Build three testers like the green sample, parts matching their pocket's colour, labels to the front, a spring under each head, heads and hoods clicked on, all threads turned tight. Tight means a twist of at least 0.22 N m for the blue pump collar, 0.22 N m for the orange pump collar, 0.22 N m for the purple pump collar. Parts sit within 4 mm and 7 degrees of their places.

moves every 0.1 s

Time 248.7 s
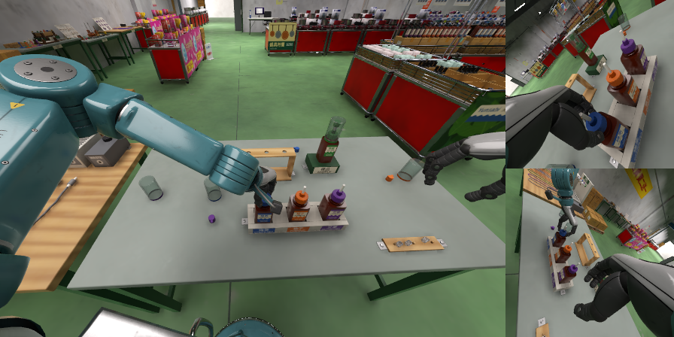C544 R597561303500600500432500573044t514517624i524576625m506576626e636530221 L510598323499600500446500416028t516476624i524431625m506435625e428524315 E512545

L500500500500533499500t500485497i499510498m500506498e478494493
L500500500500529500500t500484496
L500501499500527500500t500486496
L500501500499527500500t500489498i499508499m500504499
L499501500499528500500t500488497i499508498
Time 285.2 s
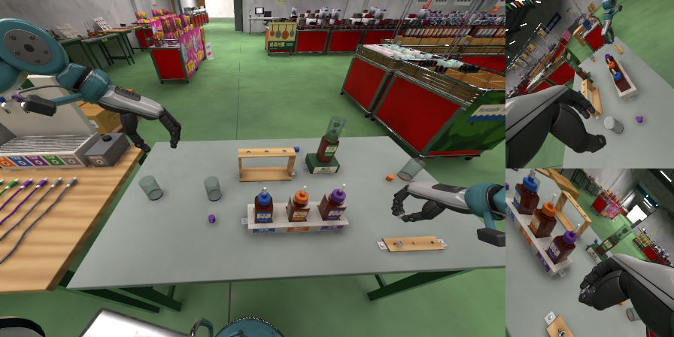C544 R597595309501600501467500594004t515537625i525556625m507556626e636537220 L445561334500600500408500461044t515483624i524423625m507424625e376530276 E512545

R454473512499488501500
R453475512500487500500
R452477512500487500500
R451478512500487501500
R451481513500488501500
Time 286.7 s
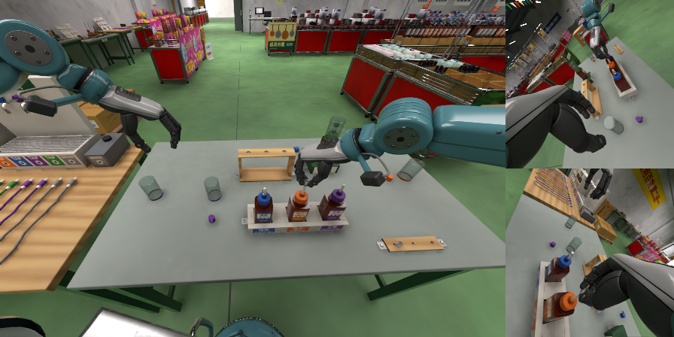C544 R538582324500600501423499563004t515537625i525556625m507556626e615524268 L445561334500600500408500461044t515483624i524423625m507424625e376530276 E512545

R500500500
hold
R501503500
R501506500500500499500
R500506500
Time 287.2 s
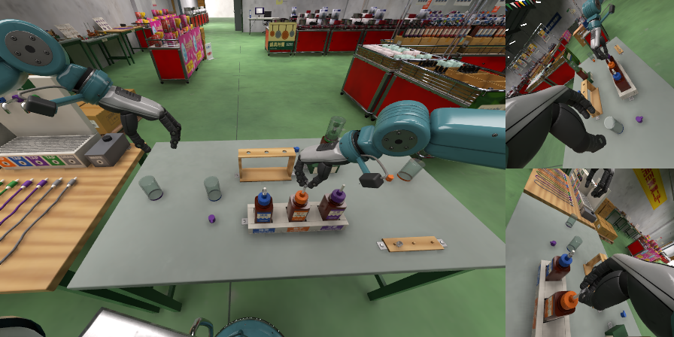C544 R538584324500600501423500563004t515537625i525556625m507556626e615525268 L445561334500600500408500461044t515483624i524423625m507424625e376530276 E512545

R499506500
R500509500
R500512500
R500513500
R500512500
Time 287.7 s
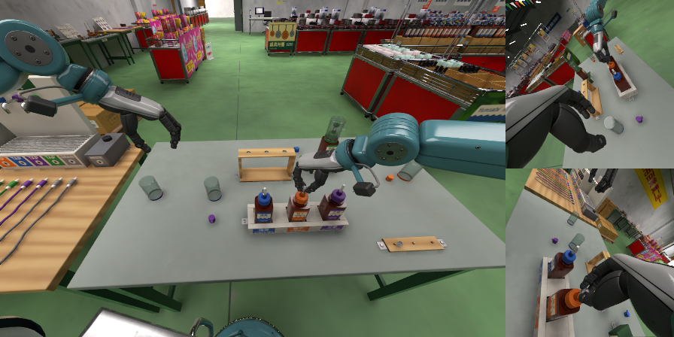C544 R538589324501600501423500563004t515537625i525556625m507556626e615527269 L445561334500600500408500461044t515483624i524423625m507424625e376530276 E512545

R500508500
R500504500t502509498i499495499
R500502500
hold
hold
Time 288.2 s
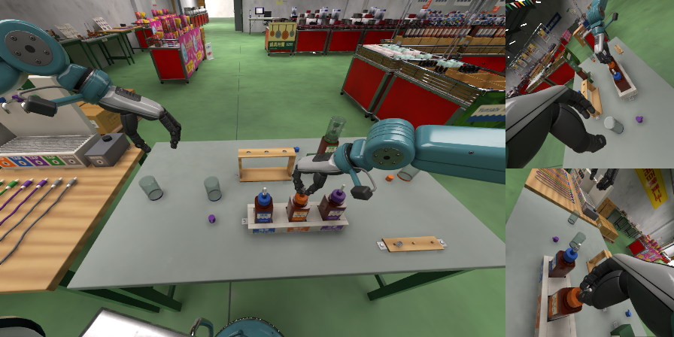C544 R538591324500600501423500563004t516537625i525556626m507556626e615529269 L445561334500600500408500461044t515483624i524423625m507424625e376530276 E512545

Rt501507498i498496499m500497499
Rt500502499i499499499m500499499
Rt500499500i500501500m500501500
Rt500499500m500501500
Rt500498500i500502500m500502500
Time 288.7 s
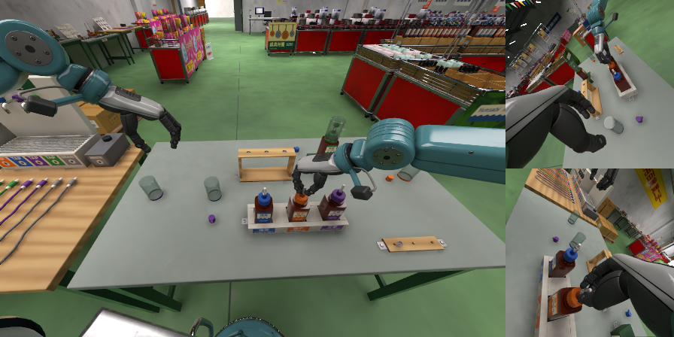C544 R538591324501600501423500563007t516535625i525558626m507557626e615529269 L445561334500600500408500461044t515483624i524423625m507424625e376530276 E512545

Rt500498500i500502500m500503500
Rt500495500i500506500m500506500
Rt500493500i500508500m500508500
Rt500494499i499506499
Rt499497499i499502499
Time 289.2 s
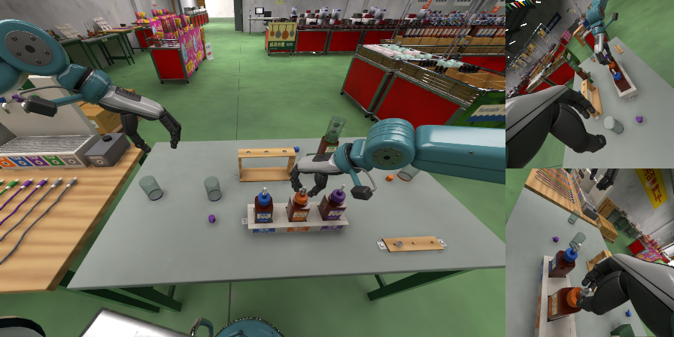C544 R538591324501600501423500563022t516528625i524566626m507565626e615529269 L445561334500600500408500461044t515483624i524423625m507424625e376530276 E512545

Rm500501500
hold
R500498500
R500488500
R501477500t500499500i500501500
R504467502500504500500e501481494
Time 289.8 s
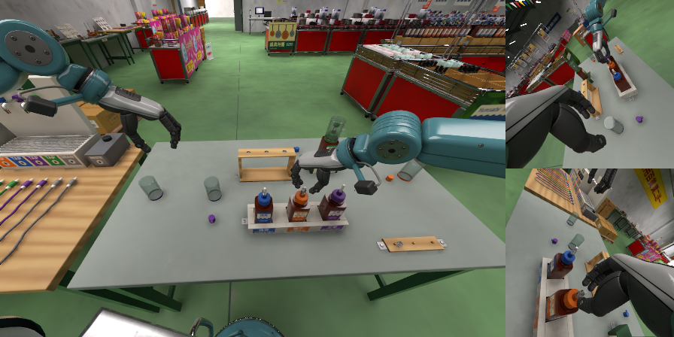C544 R538586324500600501423500563023t515528624i524565625m507566626e615527268 L445561334500600500408500461044t515483624i524423625m507424625e376530276 E512545

R510462505500509500500
R523469510499512500500
R537482513499513500500
R547496512500514500500
R551507508501515500500e518504476
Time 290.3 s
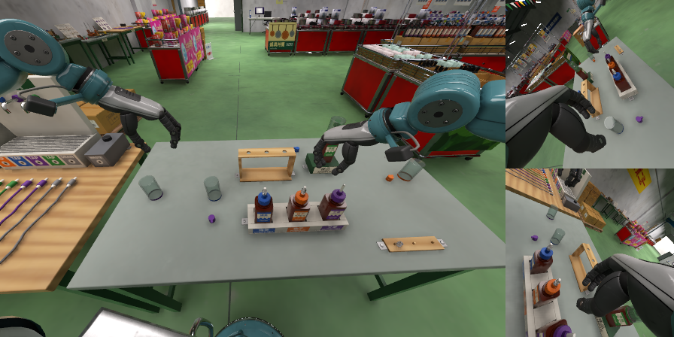C544 R553573329500600500438500578024t515527624i524566625m507566626e620521260 L445561334500600500408500461044t515483624i524423625m507424625e376530276 E512545

R551516503500516500500
R550521499500516500500
R548526493500515500500
R546527489500515500500
R544529485500516500500
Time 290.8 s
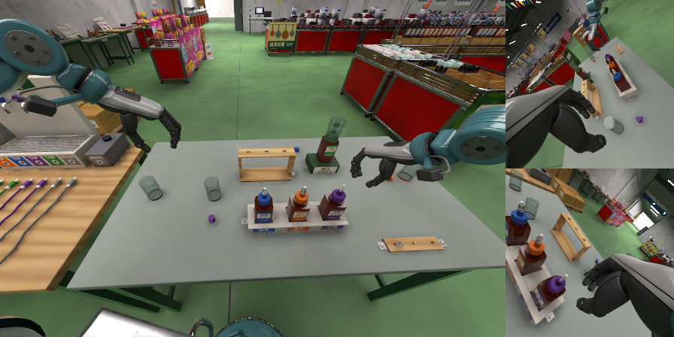C544 R580585327500600500463500593024t515527624i524566625m507566626e630528246 L445561334500600500408500461044t515483624i524423625m507424625e376530276 E512545

R542530482500516499500
R540531479500515499500e510512470
R538531477500515500500
R536531474500515500500
R534532471499516500500
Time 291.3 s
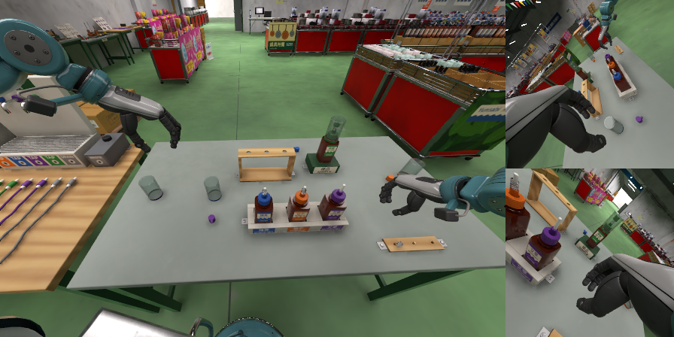C544 R601602316500600500492500600024t515527624i524566625m507566626e636536228 L445561334500600500408500461044t515483624i524423625m507424625e376530276 E512545

R531532471500515500500
R527531472500514500500
R519527477500511500500
R511520485500508499500
R505511493499504499500
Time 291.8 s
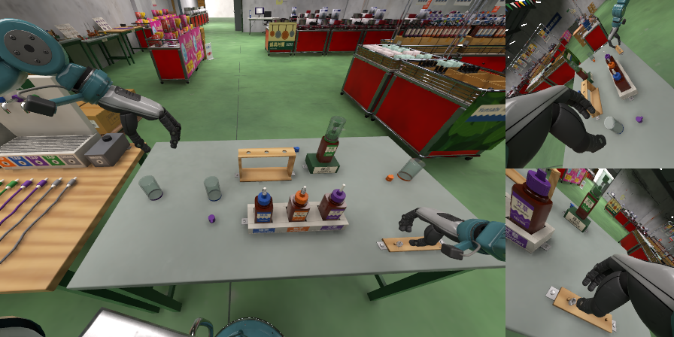C544 R613617303500600501515499599024t515527624i524566625m507566626e637541216 L445561334500600500408500461044t515483624i524423625m507424625e376530276 E512545

hold
R500500500500500500500
hold
hold
R500504500
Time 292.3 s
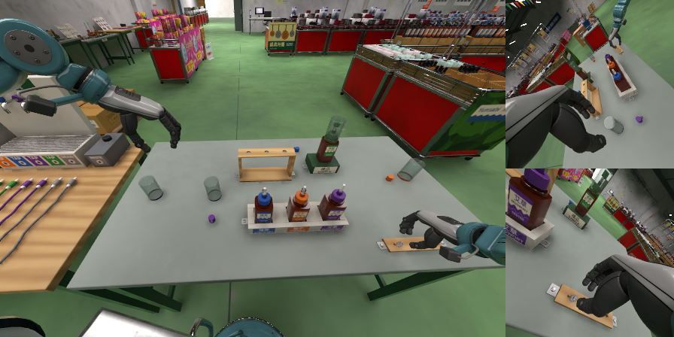C544 R614618302500600500516500599024t515527624i524566625m507566626e637542216 L445561334500600500408500461044t515483624i524423625m507424625e376530276 E512545

R499509500
R499515500
R500518500
R500517501500501500500
R500514500
